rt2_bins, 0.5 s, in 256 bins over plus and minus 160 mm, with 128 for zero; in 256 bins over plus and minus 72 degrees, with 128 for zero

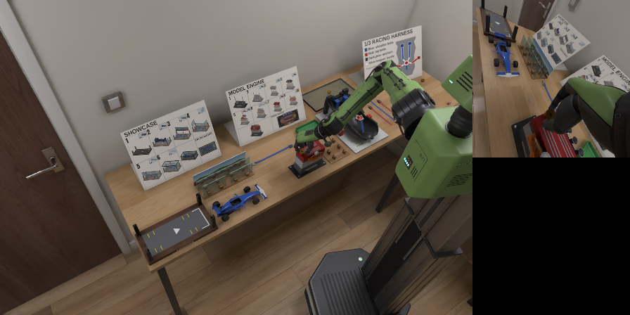R 289 -454 146, 0 -1 -100, 89 -45 0, 9, tips 15 29 124, 15 64 125, 6 44 73, -10 40 65. Base. Camera 747 606 1447, -9 -63 -77, -99 14 0

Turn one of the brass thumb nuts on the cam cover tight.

0 127 127 129 144 119 31 255 130 137 125 130 120 126 128 128 125 128 128 125 128 128 128
